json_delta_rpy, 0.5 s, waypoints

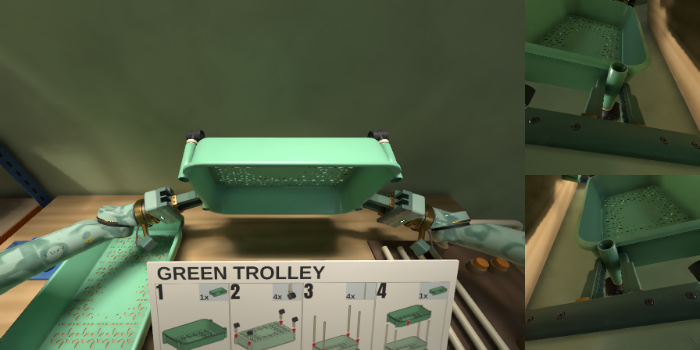R 537 -238 973, 32 94 14, -39 0 92, 21. L 539 143 975, 29 -95 12, 39 1 -92, 21. Base. Head 0 38. Camera 180 0 1321, 79 0 -61, 0 -100 0

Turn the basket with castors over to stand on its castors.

{"right": {"position": {"x": -2.7, "y": 2.5, "z": 1.1}, "rotation": {"roll": 2.6, "pitch": 13.2, "yaw": -14.7}, "grip": 0.01}, "left": {"position": {"x": -2.5, "y": 1.5, "z": -0.3}, "rotation": {"roll": -3.0, "pitch": 13.6, "yaw": 16.4}, "grip": 0.00}, "base": {"forward": -0.1, "left": 0.0, "turn_left": 0.0}}
